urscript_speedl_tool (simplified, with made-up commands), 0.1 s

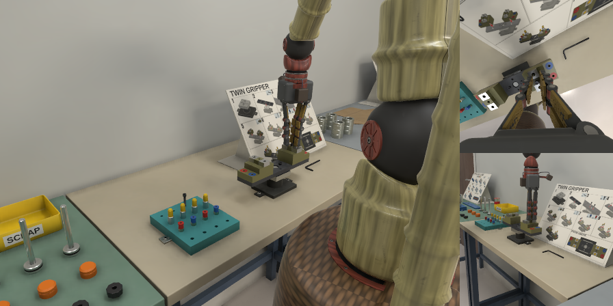R 190 364 1006, 0 100 0, 94 0 35, 16. Camera 504, 0 38 93, 100 -1 0

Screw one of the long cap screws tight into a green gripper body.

speedl(in_tool([0.000, -0.011, 0.007, -0.02, 0.07, -1.65]), a=5)
rq_move(223)
